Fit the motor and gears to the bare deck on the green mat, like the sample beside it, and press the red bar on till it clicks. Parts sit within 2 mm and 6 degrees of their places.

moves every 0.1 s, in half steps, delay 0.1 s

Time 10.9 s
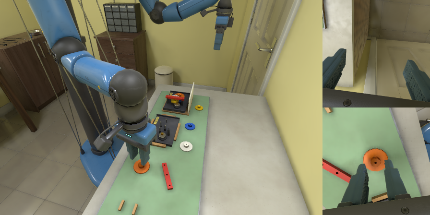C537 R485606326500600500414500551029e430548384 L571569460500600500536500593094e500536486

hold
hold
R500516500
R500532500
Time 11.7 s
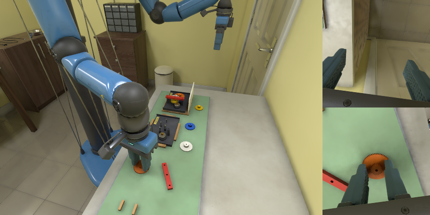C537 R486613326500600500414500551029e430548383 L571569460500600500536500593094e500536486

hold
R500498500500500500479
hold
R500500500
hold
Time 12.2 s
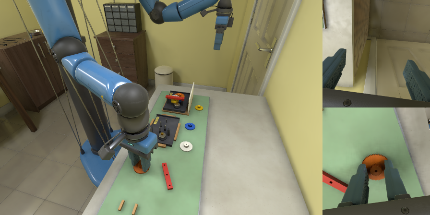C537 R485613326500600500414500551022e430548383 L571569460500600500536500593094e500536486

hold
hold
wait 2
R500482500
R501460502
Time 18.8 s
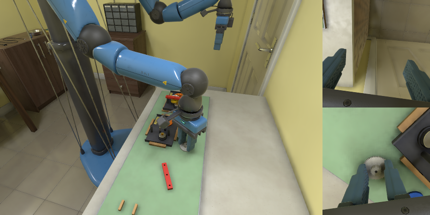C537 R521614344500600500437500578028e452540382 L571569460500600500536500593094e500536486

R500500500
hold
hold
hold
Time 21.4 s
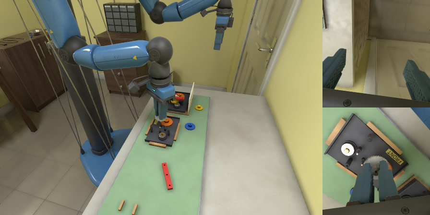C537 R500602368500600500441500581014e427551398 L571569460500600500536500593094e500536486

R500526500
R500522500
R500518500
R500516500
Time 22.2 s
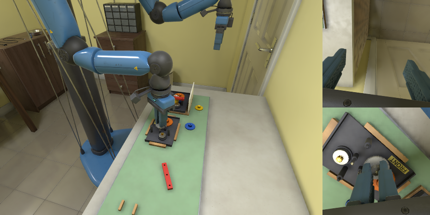C537 R500611368499600500441500581013e426551398 L571569460500600500536500593094e500536486

hold
R500502500500500500510
R500502500500500500505
hold
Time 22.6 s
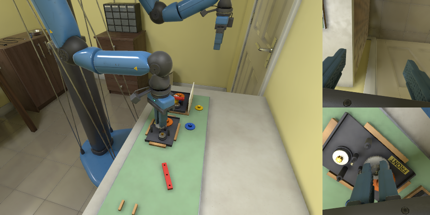C537 R500611368500600500441500581014e426551398 L571569460500600500536500593094e500536486

hold
R500496500
R500482500
R506470499
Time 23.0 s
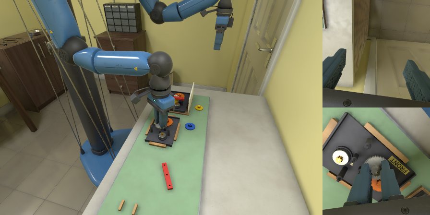C537 R500611368500600500441500581018e426551398 L571569460500600500536500593094e500536486

R530472500500502500500
R558480499500502500508
R578490499500504500500
R586498498
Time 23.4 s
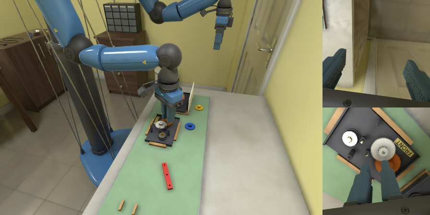C537 R509606368500600500442500582018e432550396 L571569460500600500536500593094e500536486

R577500497500502500500
R563500499502502499500
R544498501
R529498501499502498500
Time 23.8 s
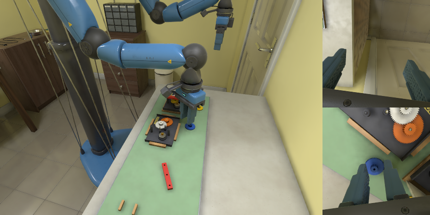C537 R526606368500600501444499583026e448544392 L571569460500600500536500593094e500536486

hold
R502498499
hold
hold
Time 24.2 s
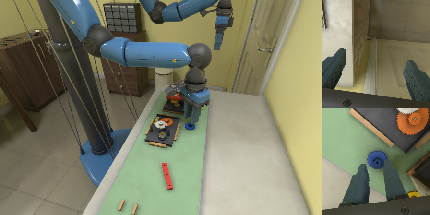C537 R528606368500600500445500583026e452542391 L571569460500600500536500593094e500536486

R499516503
R499532503
R499534503
R501526502
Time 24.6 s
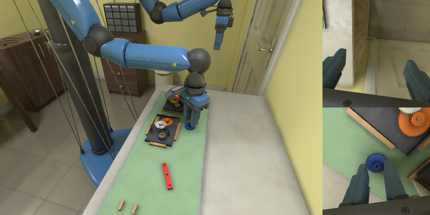C537 R528610368500600500445500583026e452542391 L571569460500600500536500593094e500536486

R500514500
hold
hold
R498500501500500500479
hold
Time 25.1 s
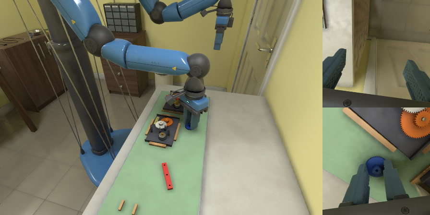C537 R528613368500600500445500583026e452542391 L571569460500600500536500593094e500536486

R500500500
hold
hold
hold
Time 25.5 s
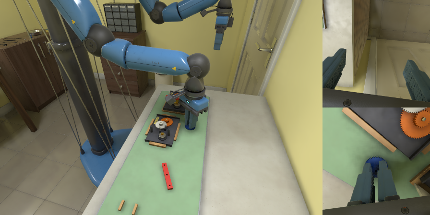C537 R528613368500600500445500583012e452542391 L571569460500600500536500593094e500536486

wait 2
R500482500
R498464501
R488452498
R473448494
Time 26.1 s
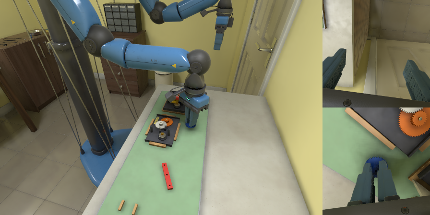C537 R528609368500600500445500583012e452542392 L571569460500600500536500593094e500536486

R444462487
R423480483501502502500
R419494483
R428498483
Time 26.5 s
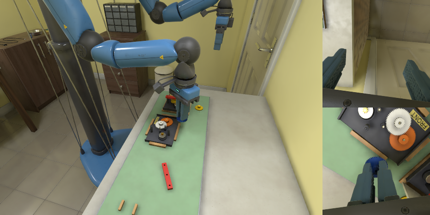C537 R517601366500600500445500584012e442547393 L571569460500600500536500593094e500536486

R446500486500502500500
R466500493
R484500498
hold
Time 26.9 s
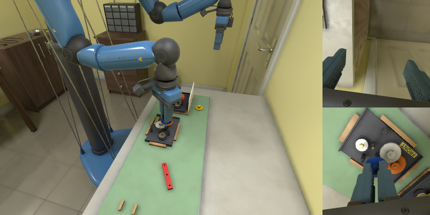C537 R505601363501600500446500584012e432550395 L571569460500600500536500593094e500536486

hold
hold
R497512499
R497522499
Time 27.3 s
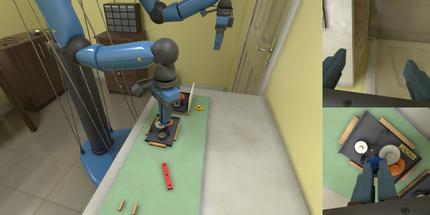C537 R504601363500600500446500584012e431550395 L571569460500600500536500593094e500536486

R498522501
R500516500
R500516500
R500516500
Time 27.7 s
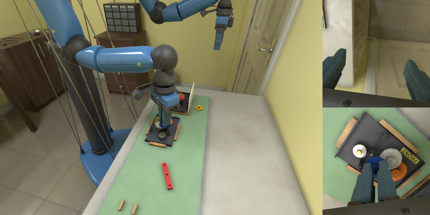C537 R504605363500600500446500584012e431550395 L571569460500600500536500593094e500536486

R500516500
R500516500
R500510500
hold
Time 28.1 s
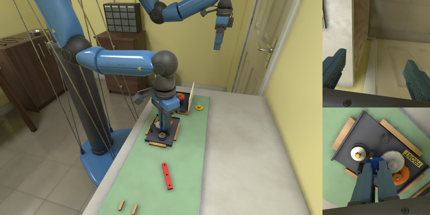C537 R504609363500600500446500584012e431550395 L571569460500600500536500593094e500536486

hold
R500500500500500500510
R500500500500500500505
hold
hold
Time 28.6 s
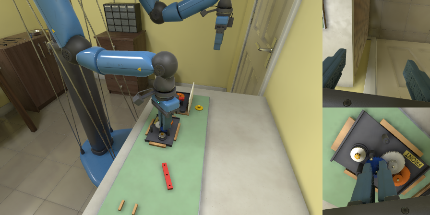C537 R504610363500600500446500584012e431550395 L571569460500600500536500593094e500536486

hold
hold
R498490501
R500472500
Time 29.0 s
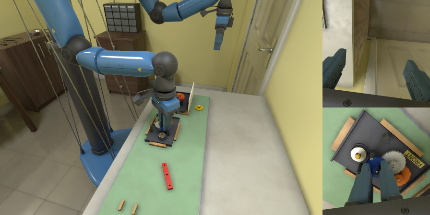C537 R504610363500600500446500584017e431550395 L571569460500600500536500593094e500536486

R507458506500496500500
R517450514500492500500
R532456530500482500507
R550470546500472500500
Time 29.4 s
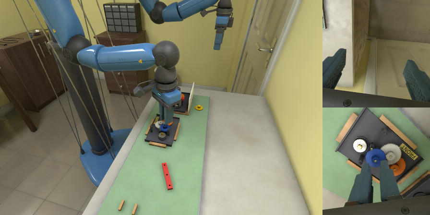C537 R506601364501600500444500583017e432550395 L571569460500600500536500593094e500536486

R561480556501466502500
R562484558501466502500
R562484558500466500500
R564484558500464500500
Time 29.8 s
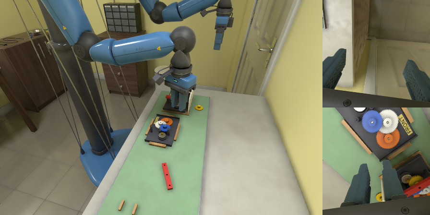C537 R518596376500600500426500567024e442547396 L571569460500600500536500593094e500536486

R564482558500464500500
R562482558502466499500
R559492555501468497500
R553508547499468498500
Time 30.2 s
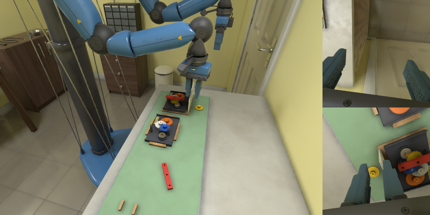C537 R533592389499600500410499544024e454542399 L571569460500600500536500593094e500536486

R538530534500476500500
R521554519
R508560509
R501546502
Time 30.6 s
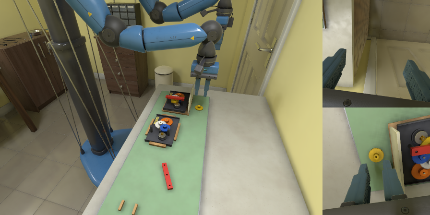C537 R542599397499600500404499528024e462537401 L571569460500600500536500593094e500536486

R499526498
hold
R498500501
R498500501
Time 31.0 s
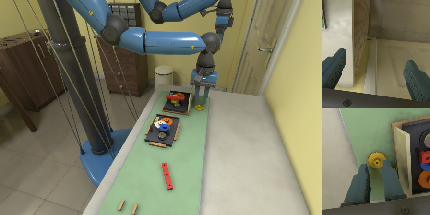C537 R542606397500600500404500528024e463536401 L571569460500600500536500593094e500536486

hold
R500508500500498500495
R498524501
R496532502
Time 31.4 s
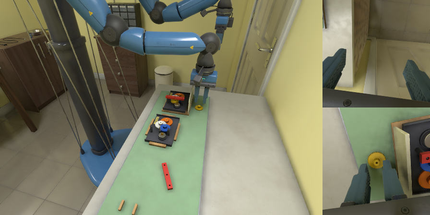C537 R542607397500600500404500528024e463536401 L571569460500600500536500593094e500536486

R498530501
R500520500
R500508500
hold
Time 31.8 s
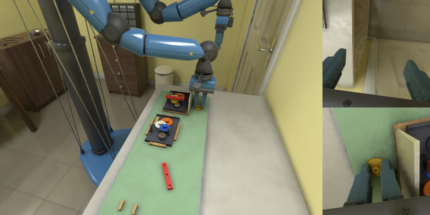C537 R541613397500600500404500528019e464535401 L571569460500600500536500593094e500536486

hold
R500500500500500500481
hold
hold
hold
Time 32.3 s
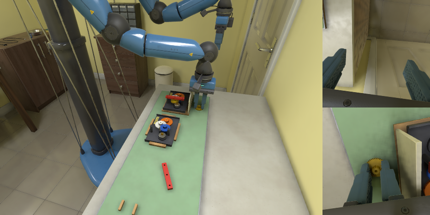C537 R542613397500600500404500528015e464535401 L571569460500600500536500593094e500536486

hold
hold
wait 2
R498482501
R498460501
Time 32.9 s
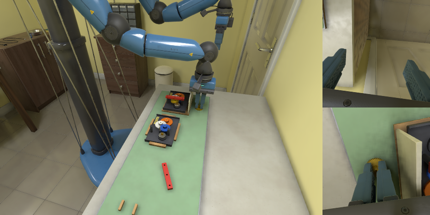C537 R541613397500600500404500528010e464535401 L571569460500600500536500593094e500536486

R500444500
R500436500
R498432501
R497432499500502500500
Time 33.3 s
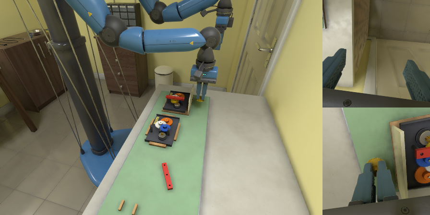C537 R541600397500600500404500528010e462537401 L571569460500600500536500593094e500536486

R492438491500504500500
R479450481501506502500
R458476463501516502500
R440504447500528500500
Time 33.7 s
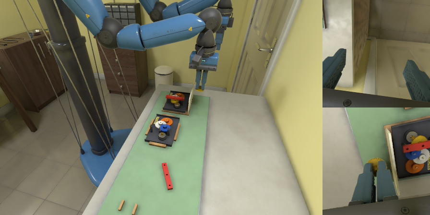C537 R538588394500600500405500532010e460538401 L571569460500600500536500593094e500536486

R432520438500532500500
R429526435500532500500
R429528435500532500500
R429526437498530501500
